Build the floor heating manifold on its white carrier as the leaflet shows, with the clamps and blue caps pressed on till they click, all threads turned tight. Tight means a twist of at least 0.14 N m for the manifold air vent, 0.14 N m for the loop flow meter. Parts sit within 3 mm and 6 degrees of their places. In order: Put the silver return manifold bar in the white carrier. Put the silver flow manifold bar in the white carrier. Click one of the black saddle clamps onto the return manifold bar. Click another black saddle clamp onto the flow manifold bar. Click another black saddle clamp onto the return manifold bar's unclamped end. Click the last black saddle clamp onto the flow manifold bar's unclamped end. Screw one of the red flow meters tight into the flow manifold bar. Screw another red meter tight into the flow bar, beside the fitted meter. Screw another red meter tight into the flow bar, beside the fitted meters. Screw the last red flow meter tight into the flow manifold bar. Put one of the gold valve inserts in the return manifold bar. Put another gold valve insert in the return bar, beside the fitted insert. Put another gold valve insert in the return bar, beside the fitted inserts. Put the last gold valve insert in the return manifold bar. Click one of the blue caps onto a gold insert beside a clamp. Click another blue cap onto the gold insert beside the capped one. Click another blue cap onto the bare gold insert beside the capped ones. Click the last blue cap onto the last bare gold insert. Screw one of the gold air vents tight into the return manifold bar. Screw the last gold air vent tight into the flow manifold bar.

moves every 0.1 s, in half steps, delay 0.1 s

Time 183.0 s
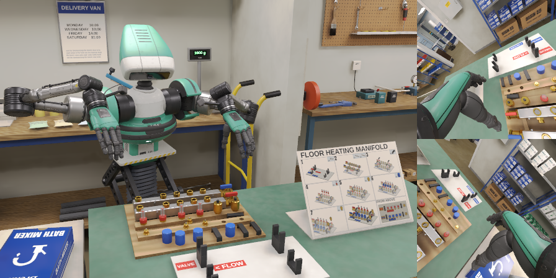C518 R423603543500600500558501419096t515488623i521606624m504606625r487607622l472604602e330576591 L522616578500600501442499582096t515512623i521394624m504394625r487393622l472396602e542603668

hold
L497502502501502502500
L484514508502512506500
L460532519501526516500
L435548536502542528500
L413554553500554536500
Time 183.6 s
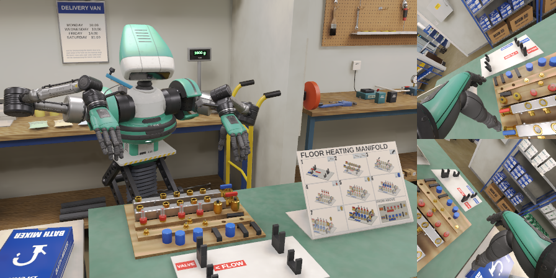C518 R423604543500600501558501419096t515488623i521606624m504606625r487607622l472604602e330576591 L514622582490599503458493590096t515512623i521394624m504394625r487393622l472396602e543608673

L396548571494562542500
L388536584491562544500
L389520593488558544500
L398506589486550540500
L417496577487538535500
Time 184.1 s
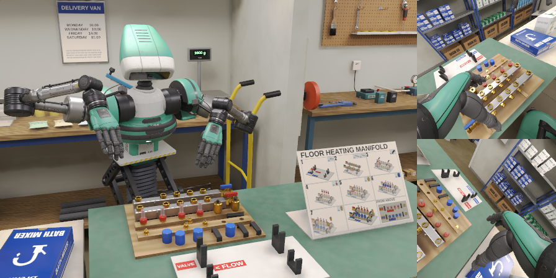C518 R423603543500600501558501419096t515488623i521606624m504606625r487607622l472604602e330576591 L488630601460591508507494600096t515512623i521394624m504394625r487393622l472396602e544620688

L441492559492526527500e497514550
L466494535495516518500e498504530
L486498514
hold
hold
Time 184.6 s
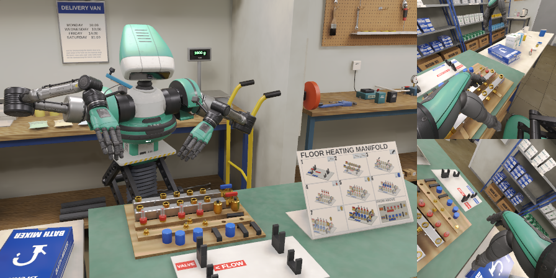C518 R423604543500600500558501419096t515488623i521606624m504606625r487607622l472604602e330576591 L477628612447584510523503597096t515512623i521394624m504394625r487393622l472396602e543624699

L500498500
R498494501 L500494500
R499482503e499482506 L498484501e496492498
R499470503e497460509 L498472501e491480501
R499456503e496440512 L499458503e488466503
R497450502499500498500e497432514 L499450503e488460501
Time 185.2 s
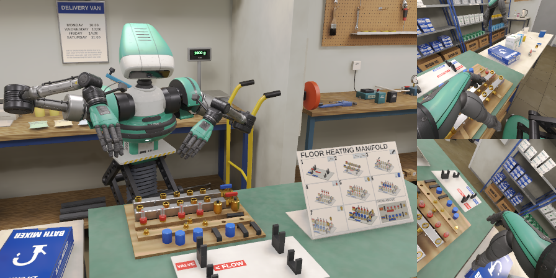C518 R423599543500600500558501419096t515488623i521606624m504606625r487607622l472604602e330569593 L477624612447584510523503597096t515512623i521394624m504394625r487393622l472396602e542620699

R498444501e500430514 L501444502e489458498
R500448500e501434512 L500448500e492456498
R502454499e501440509 L500454500e491458501
R501458497e500444507 L500458500e492458503
R500460500e500446507 L500460500e492460503
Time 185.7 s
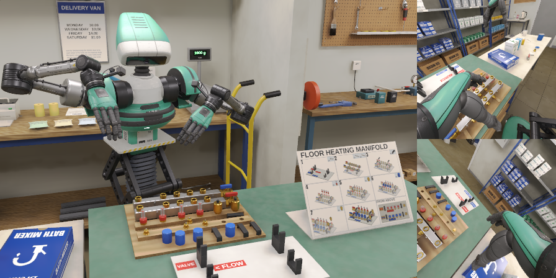C518 R422587544500600500558500419096t515488623i521606624m504606625r487607622l472604602e330555595 L477612612447584511523502597096t515512623i521394624m504394625r487393622l472396602e540611699

R498460501e502448506 L500462500e492460503
R500460500e501448504 L500460500e492460503
R502458499500500500500e502446503 L502458499e492458503
R500458500e502446503 L502456499e494458502
R500460500e501448504 L500460500e494460502
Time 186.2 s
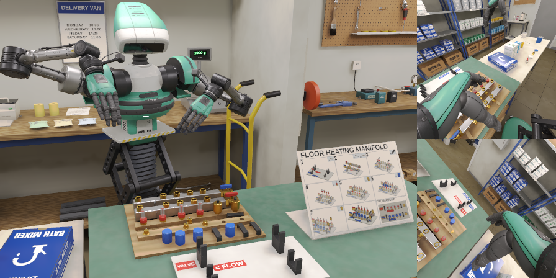C518 R422575544500600500558500419096t515488623i521606624m504606625r487607622l472604602e330538597 L477600612447584510523503597096t515512623i521394624m504394625r487393622l472396602e538598699

R500460500e502450503 L500460500e494460502
R500458500e501450502 L500460500e493462500
R502460499500500500500e501452502 L500460500e493462500
R502468499e502456499 L500468500e492464503
R500482500e499468498 L500482500e493476504
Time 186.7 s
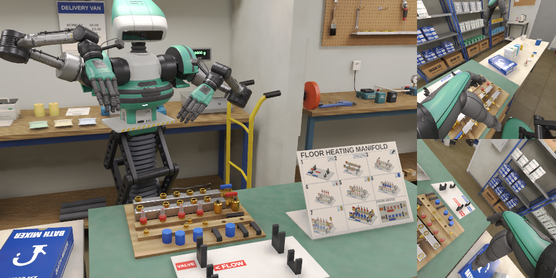C518 R423564543500600500558500419096t515488623i521606624m504606625r487607622l472604602e331525598 L477589612447584511524503597096t515512623i521394624m504394625r487393622l472396602e536588700

Re499488498
L500500500
hold
hold
hold
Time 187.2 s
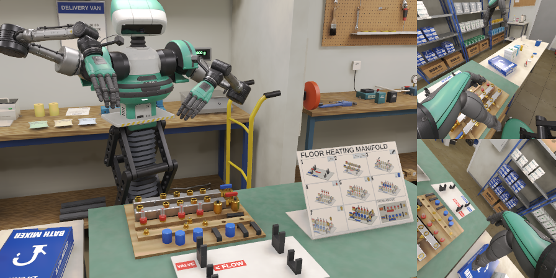C518 R422563543500600500558500419096t515488623i521606624m504606625r487607622l472604602e330524598 L477588612447584511523502597096t515512623i521394624m504394625r487393622l472396602e535587700

R500498500 B500500501
R500498500 B499501507
B498501516
B497502527
B496503538
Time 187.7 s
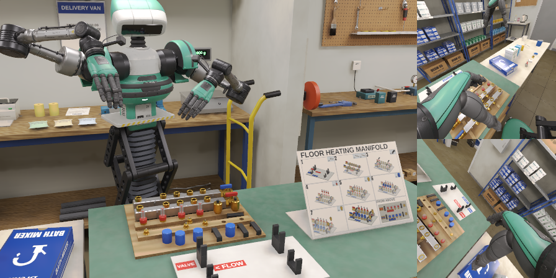C518 R427563544500600500561500420096t515488623i521606624m504606625r487607622l472604602e334523594 L479588614447584509520502598096t515512623i521394624m504394625r487393622l472396602e534587706

B495504548
B494504556
B493505564
B492505571
B492506576
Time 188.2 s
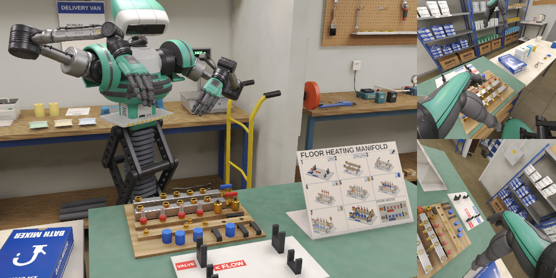C518 R452563551500600500575500434096t515488623i521606624m504606625r487607622l472604602e353523581 L490588629446584498501503600096t515512623i521394624m504394625r487393622l472396602e526587732

B491506580
B491506583
B490506584
B491506583
B491506581
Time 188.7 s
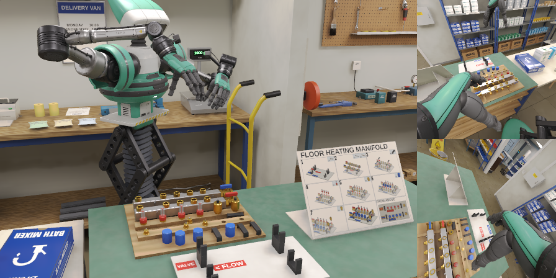C518 R487563570500600500591500458096t515488623i521606624m504606625r487607622l472604602e383523571 L500588656449584483472503596096t515512623i521394624m504394625r487393622l472396602e504587765

B492506577
B492506572
B493505566
B493504559
B494504550
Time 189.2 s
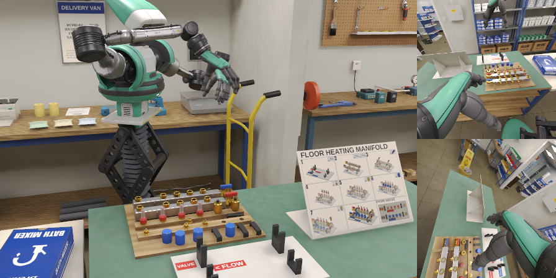C518 R512563595500600500599500484096t515488623i521606624m504606625r487607622l472604602e411523568 L502588682455584470448503585096t515512623i521394624m504394625r487393622l472396602e479587788

B495503541
B497502531
B498501520
B500501509
B504499510
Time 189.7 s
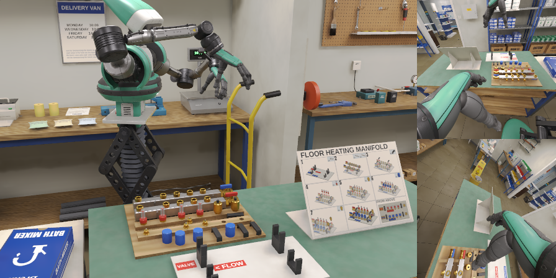C518 R521563608500600500600500495096t515488623i521606624m504606625r487607622l472604602e422523570 L501588693459584465438503579096t515512623i521394624m504394625r487393622l472396602e468587794

B512496522
B521492539
B530490553
B535489564
B537488568
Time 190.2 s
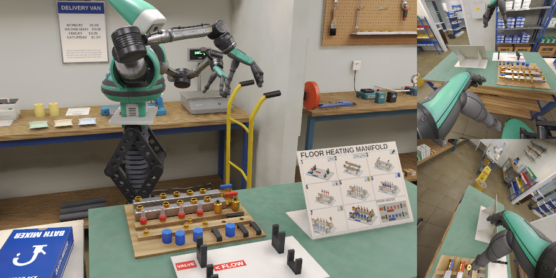C518 R540563618500600500600500508096t515488623i521606624m504606625r487607622l472604602e452523567 L509587700464584460429503570096t515512623i521394624m504394625r487393622l472396602e464587797

B536488567
B533490560
B526492548
B517494532
B508497515
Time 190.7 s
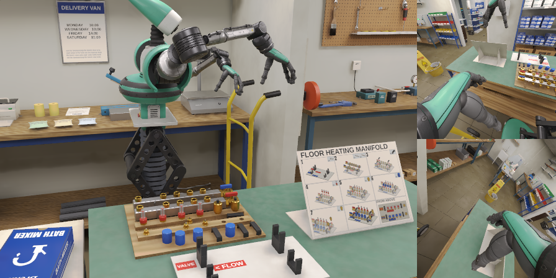C518 R570563641499600500596501528096t515488623i521606624m504606625r487607622l472604602e490523571 L523588714473584453416502554096t515512623i521394624m504394625r487393622l472396602e458587799

hold
hold
R494496499500500500500
hold
hold
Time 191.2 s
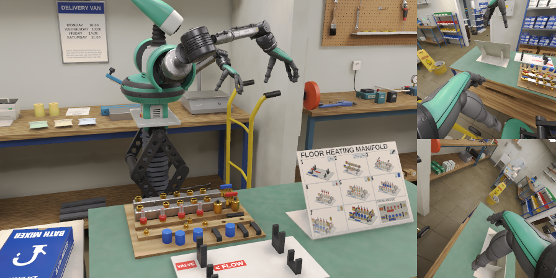C518 R571563642500600500595500530096t515488623i521606624m504606625r487607622l472604602e491523572 L523588715474584453415503553096t515512623i521394624m504394625r487393622l472396602e457587799

hold
hold
hold
hold
R505496497
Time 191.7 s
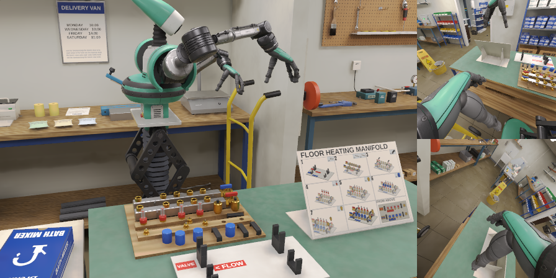C518 R571563642499600500595501530096t515488623i521606624m504606625r487607622l472604602e491523572 L523588715474584453415503553096t515512623i521394624m504394625r487393622l472396602e458587799

R518488488501500497500
R537476473503498493500e508520494
R553466453503498491500e512534489
R567462427504500488500e515542490
R575462400503502486500e511548488
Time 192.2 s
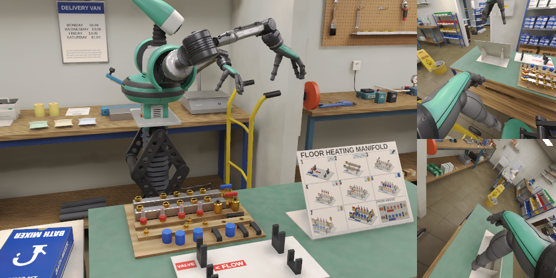C518 R580557635504600502595495531096t515488623i521606624m504606625r487607622l472604602e493529570 L523588715474584453415503553096t515512623i521394624m504394625r487393622l472396602e457587799

R577470370504506488500e507556486
R573482339502510489500e506558487
R560504309502512492500e500564486
R539530287501516494500e494570484
R511556271502518499500
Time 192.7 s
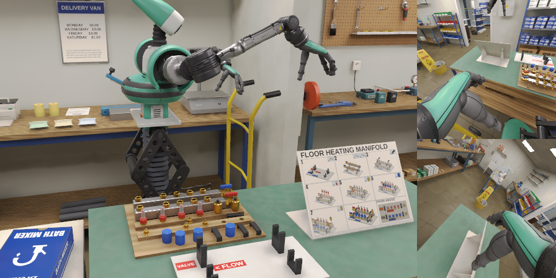C518 R597552601513599504596486525096t515488623i521606624m504606625r487607622l472604602e494541567 L523588715474584453415503553096t515512623i521394624m504394625r487393622l472396602e457587799

R483580269502520503500
R458596281502520506500e478558488
R434606304499518510500e474550491
R421604331501516512500e471538493
R420596366501514512500e475534495
